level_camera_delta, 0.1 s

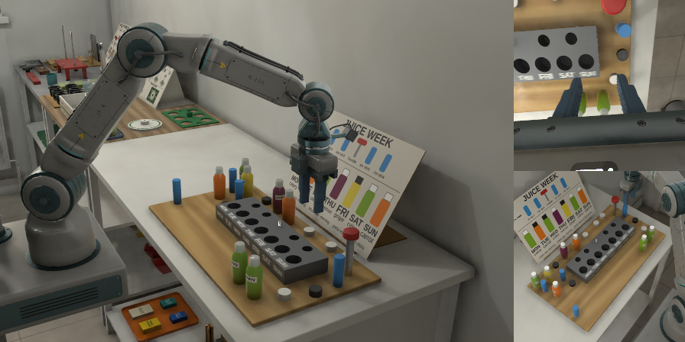R 120 529 1097, 0 100 0, 49 0 -87, 44. Base. Camera 1576, 0 38 92, 100 -1 0

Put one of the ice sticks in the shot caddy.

R540538487500499499500
